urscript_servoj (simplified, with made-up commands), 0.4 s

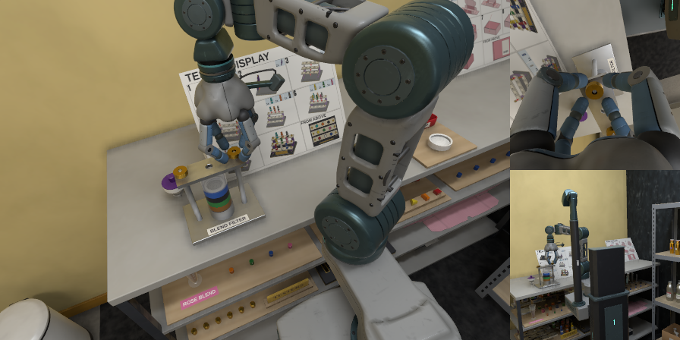R joints -6 -27 -10 101 -36 89 -56, 420 200 188, -1 0 -100, -58 81 1, 37, tips 0 -28 157, 28 0 157, 0 29 157, -28 0 157. Torso joints 508. Base. Camera -35 208 553, 72 -7 -69, -20 -97 -11
servoj([-0.1067, -0.4697, -0.1694, 1.7554, -0.6303, 1.5571, -0.9826])
rq_move(195)
set_thumb([0.000, -0.028, 0.157])
set_index([0.028, 0.000, 0.157])
set_middle([0.000, 0.029, 0.157])
set_ring([-0.028, 0.000, 0.157])
set_torso([0.508])
set_base([0.000, 0.000, 0.0000])

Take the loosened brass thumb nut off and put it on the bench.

servoj([-0.1560, -0.4015, -0.1956, 1.7768, -0.5984, 1.5593, -0.1201])
set_middle([0.000, 0.028, 0.157])
set_base([0.000, 0.000, -0.0004])
